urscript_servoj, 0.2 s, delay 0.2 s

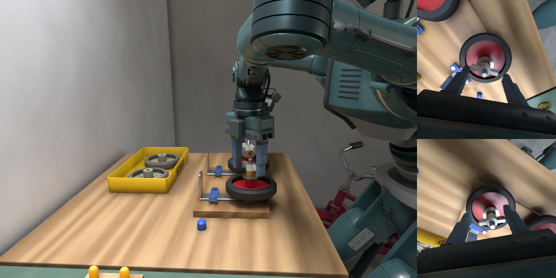R joints 100 36 -101 125 -86 81 -133, 340 -103 902, 0 -1 -100, -66 76 -1, 66. L joints 107 33 -108 123 -83 75 -52, 350 94 904, 1 0 -100, -67 74 0, 66. Torso joints 340. Base. Camera 369 771 1137, 10 -97 -24, -99 -10 -3
servoj([1.7460, 0.6354, -1.7698, 2.1841, -1.5091, 1.4208, -2.3264]) # right
rq_move(103) # right
servoj([1.8610, 0.5780, -1.8873, 2.1403, -1.4518, 1.3138, -0.9016]) # left
rq_move(103) # left
set_torso([0.340])
set_base([0.000, 0.000, 0.0000])

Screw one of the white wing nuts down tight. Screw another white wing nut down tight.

servoj([1.7397, 0.5908, -1.7593, 2.1487, -1.5081, 1.4176, -2.3158]) # right
rq_move(207) # right
servoj([1.8549, 0.5308, -1.8751, 2.1332, -1.4493, 1.3126, -0.8603]) # left
rq_move(201) # left
set_base([0.000, 0.000, 0.0001])
